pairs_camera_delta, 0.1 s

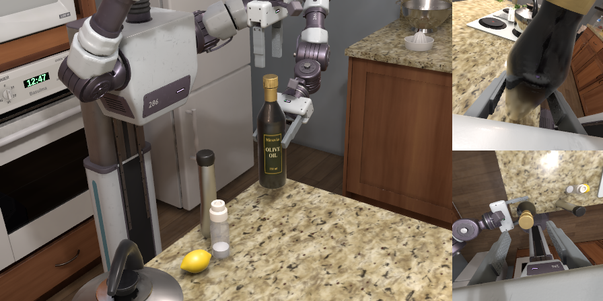R 98 -210 1329, 5 89 45, -54 41 -74, 70. L 108 -24 1419, -47 75 -47, -84 -21 50, 69. Camera 807, -5 -89 -46

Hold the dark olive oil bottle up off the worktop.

R: position x=+1 y=+14 z=+7 rotation rx=+0.0 ry=-0.5 rz=-0.2 grip=-12 | L: position x=+0 y=-1 z=-1 rotation rx=-0.2 ry=+0.0 rz=+0.1 grip=-9
